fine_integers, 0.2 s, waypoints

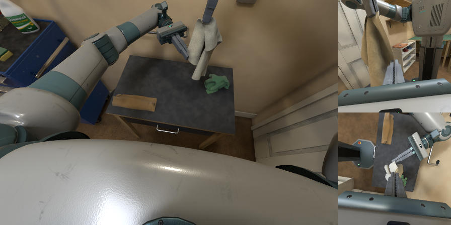R 581 -44 1231, 1 9 -100, 100 0 1, 3. L 576 -1 1076, -76 -63 -17, -64 77 1, 2. Base. Camera 117 9 1472, 41 6 -91, 15 -99 0
58057,-4390,123054,-21809,-21756,-1034,254,57602,-122,107633,6071,-16641,5013,199,0,0,0

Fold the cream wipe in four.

58286,-5872,122054,-21095,-21016,-2423,323,57714,2425,109133,7778,-17510,4730,301,8,0,-1
